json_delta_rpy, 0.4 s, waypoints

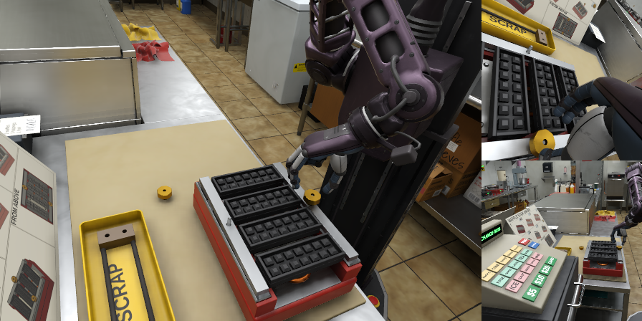R 389 30 137, 0 0 -100, 51 -86 0, 38, tips 12 14 104, 20 65 105, 5 65 105, -8 34 55, -18 33 49. Base. Camera 797 207 484, -62 -51 -60, -70 71 11

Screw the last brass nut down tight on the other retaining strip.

{"arm": {"position": {"x": 27.2, "y": -51.0, "z": 12.5}, "rotation": {"roll": -0.1, "pitch": -0.3, "yaw": 27.7}, "grip": 0.49, "thumb": {"thumb_x": 0.2, "thumb_y": 0.1, "thumb_z": 0.0}, "index": {"index_x": 0.0, "index_y": 0.1, "index_z": 0.0}, "middle": {"middle_x": 0.0, "middle_y": 0.1, "middle_z": 0.0}, "ring": {"ring_x": 0.0, "ring_y": 0.1, "ring_z": 0.4}, "little": {"little_x": 0.2, "little_y": 0.1, "little_z": 0.2}}}
